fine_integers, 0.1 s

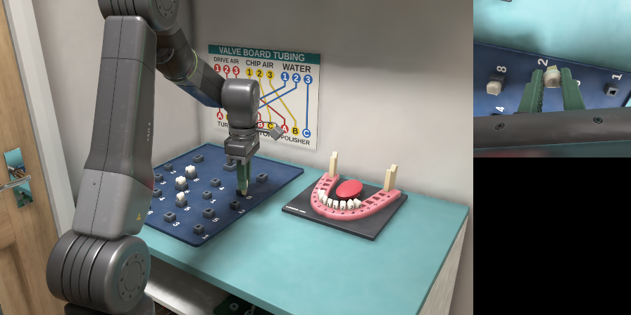R 540 66 102, 0 1 -100, -96 -27 0, 20. Base. Camera -256 -512 595, 73 55 -40, 59 -81 -4
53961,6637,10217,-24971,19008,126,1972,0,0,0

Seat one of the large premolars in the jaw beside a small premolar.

57284,1658,11133,-26735,16563,-31,0,5,1,-4
